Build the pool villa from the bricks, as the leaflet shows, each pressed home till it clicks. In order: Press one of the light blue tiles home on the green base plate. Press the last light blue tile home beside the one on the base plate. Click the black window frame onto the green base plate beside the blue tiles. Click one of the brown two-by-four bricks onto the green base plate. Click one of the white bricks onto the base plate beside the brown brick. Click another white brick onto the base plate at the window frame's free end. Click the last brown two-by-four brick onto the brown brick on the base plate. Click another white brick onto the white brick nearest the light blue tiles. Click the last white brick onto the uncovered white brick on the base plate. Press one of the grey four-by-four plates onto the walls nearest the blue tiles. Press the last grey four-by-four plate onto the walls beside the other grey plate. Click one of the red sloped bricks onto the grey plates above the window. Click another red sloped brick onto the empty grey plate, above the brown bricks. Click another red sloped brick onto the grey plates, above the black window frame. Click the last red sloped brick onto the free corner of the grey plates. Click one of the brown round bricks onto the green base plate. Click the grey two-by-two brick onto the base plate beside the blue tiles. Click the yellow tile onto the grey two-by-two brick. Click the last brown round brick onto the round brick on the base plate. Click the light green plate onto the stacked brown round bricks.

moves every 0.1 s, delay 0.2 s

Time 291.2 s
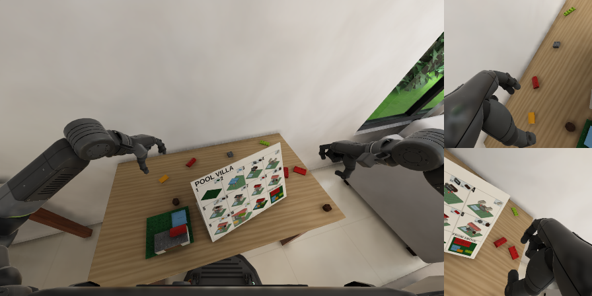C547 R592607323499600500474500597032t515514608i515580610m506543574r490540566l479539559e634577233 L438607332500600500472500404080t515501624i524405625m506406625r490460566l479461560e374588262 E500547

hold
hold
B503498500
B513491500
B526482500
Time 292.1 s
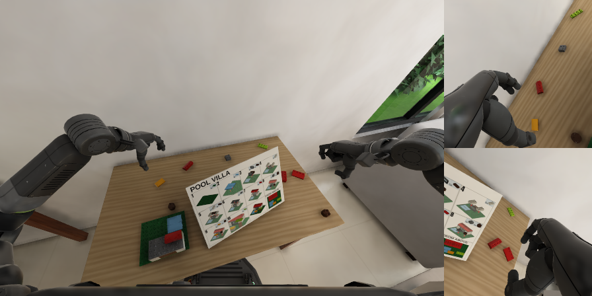C547 R593606325500600501474499597032t515514608i515580610m506543574r490540566l479539559e636577236 L438606334500600500473501404080t515501624i524405625m506406625r490460566l479461560e377589266 E500547

B528481500
B514491500
hold
hold
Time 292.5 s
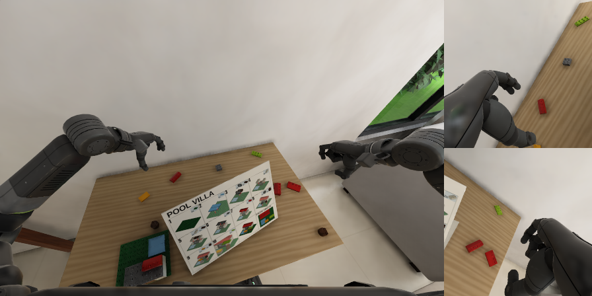C548 R591608322499600500474500597032t515514608i515580610m506543574r490540566l479539559e632577230 L437606332499600499473499404080t515501624i524405625m506406625r490460566l479461560e373588261 E500547

hold
hold
hold
hold
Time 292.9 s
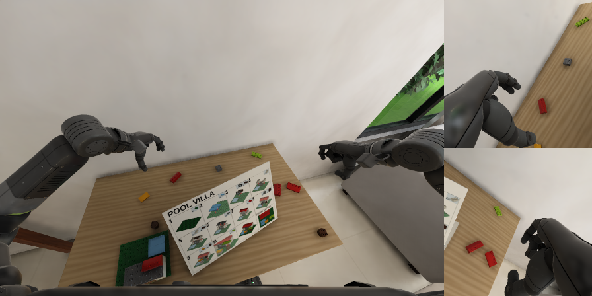C547 R592606323500600501474499597032t515514608i515580610m506543574r490540566l479539559e635578234 L438606333500600500473500404080t515501624i524405625m506406625r490460566l479461560e376588264 E500547

hold
hold
hold
hold
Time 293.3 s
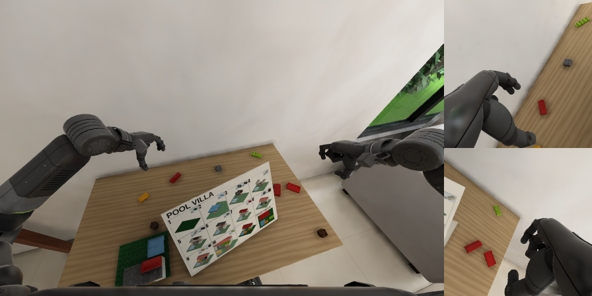C547 R592607323499600500474500597032t515514608i515580610m506543574r490540566l479539559e634577232 L438606333500600500473500404080t515501624i524405625m506406625r490460566l479461560e375588263 E500547

L499510505500501500500
L499523510500503500500
L498536515500505500500
L497543519500506500500
